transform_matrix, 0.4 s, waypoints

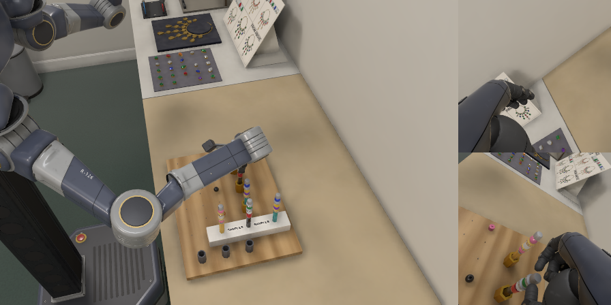R 574 -136 148, -4 4 -100, 23 97 3, 10, tips 18 29 106, 17 65 108, 6 43 74, -10 41 66, -22 39 59. L 505 338 417, 0 0 -100, -100 0 0, 96, tips 15 12 123, 21 -106 124, 4 -106 125, -13 -107 122, -28 -104 102. Base. Camera 390 -814 974, 15 65 -74, 97 -23 -1
right matrix: -0.973 0.230 -0.036 0.574 0.229 0.973 0.041 -0.136 0.044 0.032 -0.999 0.148; gripper: 0.010; thumb: 0.018 0.029 0.106; index: 0.017 0.065 0.108; middle: 0.006 0.043 0.074; ring: -0.010 0.041 0.066; little: -0.022 0.039 0.059
left matrix: 0.000 -1.000 -0.002 0.505 -1.000 0.000 0.000 0.338 0.000 0.002 -1.000 0.417; gripper: 0.096; thumb: 0.015 0.012 0.123; index: 0.021 -0.106 0.124; middle: 0.004 -0.106 0.125; ring: -0.013 -0.107 0.122; little: -0.028 -0.104 0.102
base: 0.000 0.000 0.000

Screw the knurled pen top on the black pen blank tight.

right matrix: -0.988 -0.145 -0.045 0.573 -0.147 0.989 0.031 -0.133 0.040 0.037 -0.999 0.148; middle: 0.007 0.044 0.074
left matrix: 0.000 -1.000 -0.003 0.505 -1.000 0.000 0.000 0.339 0.000 0.003 -1.000 0.417
